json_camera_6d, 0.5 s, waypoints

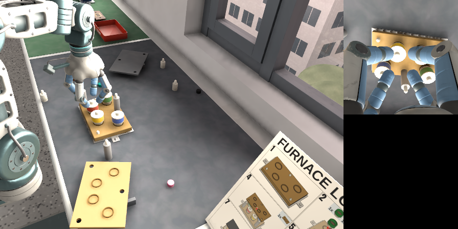R -260 -55 872, -6 75 66, 15 -65 75, 39, tips 0 -29 158, 29 0 157, 0 29 157, -29 0 157. Base. Camera 667, 6 -76 -64
{"arm": {"position": [-0.260, -0.055, 0.872], "rotation": [-0.987, -0.146, 0.069, 0.148, -0.650, 0.745], "gripper": 0.039, "thumb": [0.000, -0.029, 0.158], "index": [0.029, 0.000, 0.157], "middle": [0.000, 0.029, 0.157], "ring": [-0.029, 0.000, 0.157]}, "base": [0.000, 0.000, 0.000]}

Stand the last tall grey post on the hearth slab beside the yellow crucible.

{"arm": {"position": [-0.190, 0.051, 0.786], "rotation": [-0.989, -0.135, 0.060, 0.133, -0.635, 0.761], "gripper": 0.039, "thumb": [0.000, -0.029, 0.158], "index": [0.029, 0.000, 0.157], "middle": [0.000, 0.029, 0.157], "ring": [-0.030, 0.000, 0.157]}, "base": [0.000, 0.000, 0.000]}
